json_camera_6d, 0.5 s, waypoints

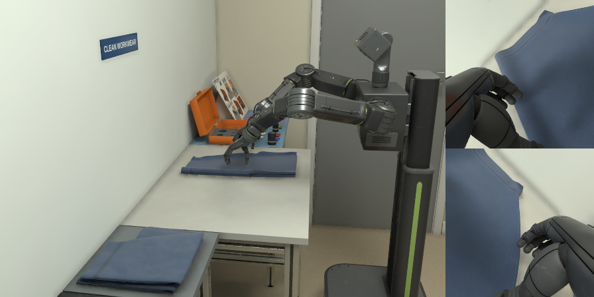R 100 -8 2129, 2 95 30, -98 -3 18, 61, tips 13 2 104, 17 76 105, 4 76 105, -11 77 102, -22 75 92. L 62 54 1936, 2 95 30, 98 4 -18, 62, tips 12 -2 104, 17 -77 105, 3 -76 105, -10 -76 102, -23 -78 91. Base. Camera 706, -2 -95 -31
{"right": {"position": [0.100, -0.008, 2.129], "rotation": [-0.184, 0.303, -0.935, -0.983, -0.034, 0.183], "gripper": 0.061, "thumb": [0.013, 0.002, 0.104], "index": [0.017, 0.076, 0.105], "middle": [0.004, 0.076, 0.105], "ring": [-0.011, 0.077, 0.102], "little": [-0.022, 0.075, 0.092]}, "left": {"position": [0.062, 0.054, 1.936], "rotation": [0.183, -0.301, 0.936, 0.983, 0.037, -0.181], "gripper": 0.062, "thumb": [0.012, -0.002, 0.104], "index": [0.017, -0.077, 0.105], "middle": [0.003, -0.076, 0.105], "ring": [-0.010, -0.076, 0.102], "little": [-0.023, -0.078, 0.091]}, "base": [0.000, 0.000, 0.000]}

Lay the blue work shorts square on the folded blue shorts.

{"right": {"position": [0.101, 0.030, 2.142], "rotation": [-0.185, 0.303, -0.935, -0.983, -0.035, 0.183], "gripper": 0.061, "thumb": [0.013, 0.002, 0.104], "index": [0.017, 0.076, 0.105], "middle": [0.004, 0.076, 0.105], "ring": [-0.010, 0.077, 0.102], "little": [-0.023, 0.078, 0.090]}, "left": {"position": [0.063, 0.093, 1.948], "rotation": [0.183, -0.302, 0.936, 0.983, 0.037, -0.180], "gripper": 0.062, "thumb": [0.012, -0.002, 0.104], "index": [0.017, -0.077, 0.105], "middle": [0.004, -0.077, 0.105], "ring": [-0.010, -0.077, 0.102], "little": [-0.023, -0.078, 0.091]}, "base": [0.000, 0.000, 0.001]}
